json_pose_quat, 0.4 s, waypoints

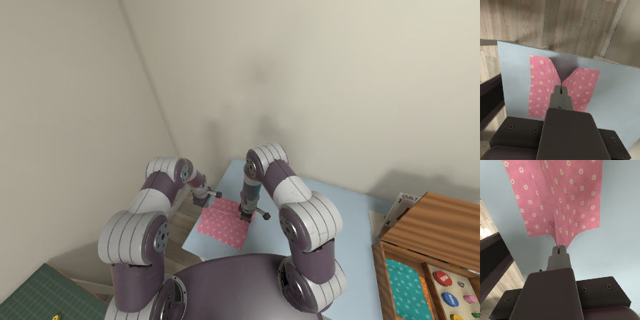R 355 -98 148, -1 -1 -100, 87 -48 0, 2. L 463 115 148, 2 0 -100, 87 -48 2, 2. Base. Camera 23 -11 940, 68 -9 -73, -14 -99 0
{"right": {"position": [0.355, -0.098, 0.148], "rotation": [0.001, 0.861, 0.508, -0.004], "gripper": 0.002}, "left": {"position": [0.463, 0.115, 0.148], "rotation": [0.005, 0.861, 0.508, 0.006], "gripper": 0.002}, "base": [0.000, 0.000, 0.000]}

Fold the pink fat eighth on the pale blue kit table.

{"right": {"position": [0.315, -0.078, 0.201], "rotation": [-0.001, 0.862, 0.507, -0.007], "gripper": 0.000}, "left": {"position": [0.421, 0.136, 0.202], "rotation": [0.002, 0.861, 0.508, 0.002], "gripper": 0.000}}
